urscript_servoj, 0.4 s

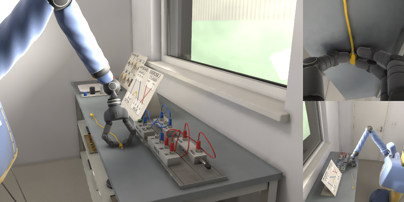R joints 140 5 -139 118 -53 26 -171, 660 -83 6, 9 -30 -95, 99 -3 11, 11, tips 0 -18 159, 15 16 159, -15 15 161. Torso joints 377. Base. Camera 573 -1284 538, 18 95 -27, 98 -19 -1
servoj([2.4504, 0.0803, -2.4186, 2.0643, -0.9180, 0.4505, -2.9826])
rq_move(236)
set_thumb([0.000, -0.018, 0.159])
set_index([0.015, 0.016, 0.159])
set_middle([-0.015, 0.015, 0.161])
set_torso([0.377])
set_base([0.000, 0.000, 0.0000])

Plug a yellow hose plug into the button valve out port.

servoj([2.4487, 0.0784, -2.4197, 2.0639, -0.9182, 0.4513, -2.9845])
rq_move(238)
set_thumb([0.000, -0.019, 0.159])
set_index([0.015, 0.010, 0.160])
set_middle([-0.015, 0.015, 0.159])
